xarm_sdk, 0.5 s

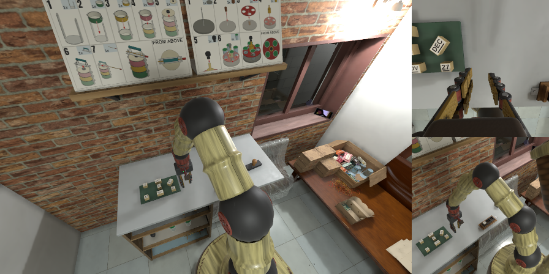R 544 -45 83, 0 -1 -100, -22 -98 1, 33. Camera 47 145 952, 60 -40 -69, -55 -83 0
arm.set_servo_cartesian([544.0, -44.7, 82.7, 179.3, 0.0, -12.4])
arm.set_gripper_position(214)

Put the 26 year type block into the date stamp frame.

arm.set_servo_cartesian([615.0, 65.0, 80.3, 179.9, -0.3, -11.2])
